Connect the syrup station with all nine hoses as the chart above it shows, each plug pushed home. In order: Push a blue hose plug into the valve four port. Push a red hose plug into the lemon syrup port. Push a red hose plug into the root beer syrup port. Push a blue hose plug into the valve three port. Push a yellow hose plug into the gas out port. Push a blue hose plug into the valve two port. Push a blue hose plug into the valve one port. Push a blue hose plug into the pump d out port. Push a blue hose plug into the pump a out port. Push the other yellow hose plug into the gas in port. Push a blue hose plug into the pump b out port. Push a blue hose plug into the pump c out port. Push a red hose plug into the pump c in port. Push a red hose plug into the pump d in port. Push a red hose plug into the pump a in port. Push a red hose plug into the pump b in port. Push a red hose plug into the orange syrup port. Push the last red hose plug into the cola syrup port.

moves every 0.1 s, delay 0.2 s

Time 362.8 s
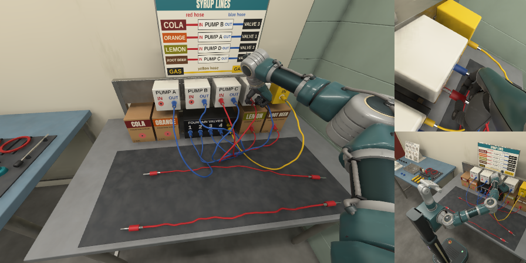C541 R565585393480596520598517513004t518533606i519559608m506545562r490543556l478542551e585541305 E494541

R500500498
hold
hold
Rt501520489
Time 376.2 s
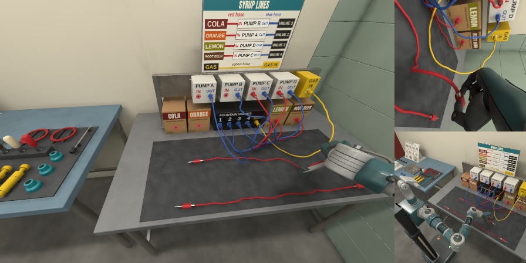C541 R630607329571570496511494599005t518532607i518560609m506545562r490542556l478542551e627556232 E494541

hold
hold
hold
hold
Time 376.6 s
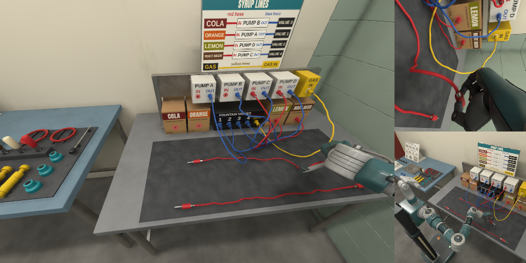C541 R630607329571570496511494599005t518532607i518560609m506545562r490542556l478542551e626556232 E494541

hold
R485495501499497499500
R469490502499494498500
R455485503498492498500
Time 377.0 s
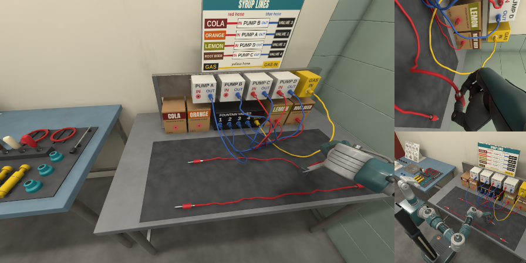C541 R628606329571570497509495599005t518532607i518560609m506545562r490542556l478542551e626556233 E494541

R448484504497490498500
R445482504497489497500
R445482504497489497500
R445482504497490497500
